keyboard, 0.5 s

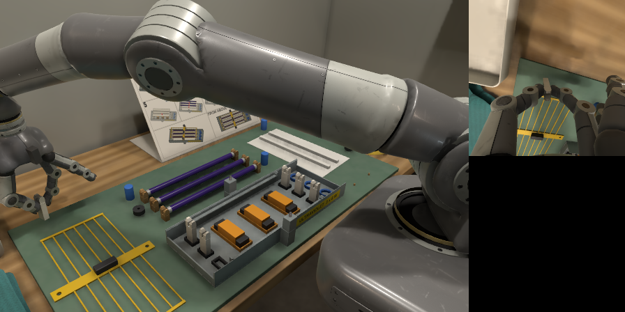R -415 487 638, 4 100 6, 53 -7 84, 5, tips 0 -15 175, 30 113 166, 0 13 177, -30 113 166. Base. Camera 565, 1 50 86, 100 -1 0

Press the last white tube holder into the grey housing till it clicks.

> d31 r61 s9 q13 x5 index 0 -11 7 ring 0 -11 7
